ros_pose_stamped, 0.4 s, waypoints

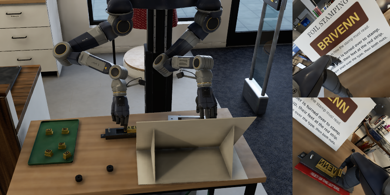R 420 -210 52, 0 0 -100, 100 2 0, 11, tips 15 28 124, 15 63 126, 7 45 63, -10 43 56, -22 41 51. L 472 116 110, 0 -1 -100, -100 0 0, 96, tips 15 12 123, 21 -106 124, 4 -106 125, -13 -107 122, -28 -104 102. Base. Camera 1561 -200 927, -84 6 -54, 8 100 -1
right_pose: {position: {x: 0.4200, y: -0.2104, z: 0.0525}, orientation: {x: -0.699, y: -0.715, z: 0.002, w: 0.000}}
right_gripper: {position: 0.0107}
right_thumb: {thumb_x: 0.0149, thumb_y: 0.0280, thumb_z: 0.1241}
right_index: {index_x: 0.0152, index_y: 0.0626, index_z: 0.1255}
right_middle: {middle_x: 0.0066, middle_y: 0.0448, middle_z: 0.0626}
right_ring: {ring_x: -0.0100, ring_y: 0.0432, ring_z: 0.0557}
right_little: {little_x: -0.0217, little_y: 0.0413, little_z: 0.0511}
left_pose: {position: {x: 0.4719, y: 0.1159, z: 0.1099}, orientation: {x: 0.707, y: -0.708, z: 0.002, w: 0.003}}
left_gripper: {position: 0.0960}
left_thumb: {thumb_x: 0.0151, thumb_y: 0.0120, thumb_z: 0.1231}
left_index: {index_x: 0.0211, index_y: -0.1057, index_z: 0.1242}
left_middle: {middle_x: 0.0040, middle_y: -0.1062, middle_z: 0.1253}
left_ring: {ring_x: -0.0125, ring_y: -0.1069, ring_z: 0.1215}
left_little: {little_x: -0.0281, little_y: -0.1044, little_z: 0.1022}
base: {forward: 0.0000, left: 0.0000, turn_left: 0.000}

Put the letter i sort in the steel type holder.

right_pose: {position: {x: 0.4197, y: -0.2102, z: 0.0510}, orientation: {x: -0.699, y: -0.715, z: 0.001, w: 0.000}}
right_gripper: {position: 0.0000}
right_thumb: {thumb_x: 0.0160, thumb_y: 0.0426, thumb_z: 0.1198}
right_index: {index_x: 0.0171, index_y: 0.0485, index_z: 0.1208}
right_middle: {middle_x: 0.0066, middle_y: 0.0443, middle_z: 0.0628}
right_ring: {ring_x: -0.0101, ring_y: 0.0435, ring_z: 0.0555}
right_little: {little_x: -0.0213, little_y: 0.0413, little_z: 0.0511}
left_pose: {position: {x: 0.4713, y: 0.1158, z: 0.1103}, orientation: {x: 0.707, y: -0.708, z: 0.002, w: 0.003}}
